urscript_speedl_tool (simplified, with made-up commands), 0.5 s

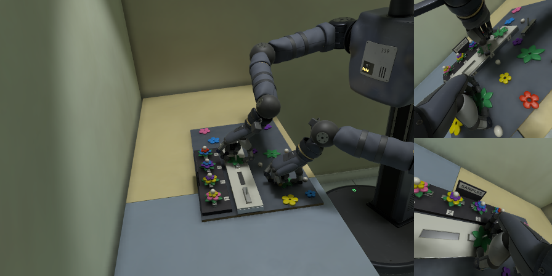R 37 637 959, -2 100 -6, -95 0 30, 29, tips 16 17 107, 16 77 107, 6 44 73, -10 41 65, -22 39 59. L 175 662 853, 1 100 6, 98 0 -18, 23, tips 16 -21 106, 16 -73 107, 6 -44 68, -10 -41 61, -21 -40 55. Camera 667, -5 49 87, 100 9 0

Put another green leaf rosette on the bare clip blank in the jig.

right: speedl(in_tool([-0.003, -0.001, -0.026, 0.00, 0.00, 0.00]), a=5)
right: rq_move(178)
right: set_thumb([0.000, 0.000, 0.000])
right: set_index([0.000, 0.000, 0.000])
right: set_middle([0.000, 0.000, 0.000])
right: set_ring([0.000, 0.000, 0.002])
right: set_little([0.000, 0.000, 0.000])
left: speedl(in_tool([-0.002, -0.001, -0.011, 0.00, 0.00, 0.00]), a=5)
left: rq_move(205)
left: set_thumb([0.000, 0.000, 0.000])
left: set_index([0.000, 0.005, 0.000])
left: set_middle([0.000, 0.000, -0.003])
left: set_ring([0.000, 0.000, 0.000])
left: set_little([0.000, 0.000, 0.000])
